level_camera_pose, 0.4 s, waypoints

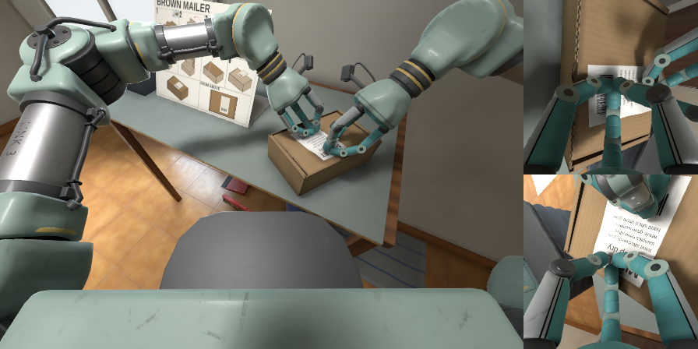R 158 279 281, -56 82 -14, 78 58 23, 5, tips 0 -11 147, 9 5 146, -7 5 146. L 122 284 350, 62 76 -20, 72 -66 -23, 2, tips 0 11 147, 7 -2 145, -9 -1 146. Base. Head 0 54. Camera 387, 0 81 59, 100 0 0
R540570320444582486578558523005t500500500i500500500m500500500 L531571338562576480572434477002t500500500i500500500m500500500 B500500500 E500500

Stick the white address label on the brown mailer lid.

R539571321445582485579557521029i505515504m482513507 L530573339561577480573436477010t500499500i504492504m499490503 E499500
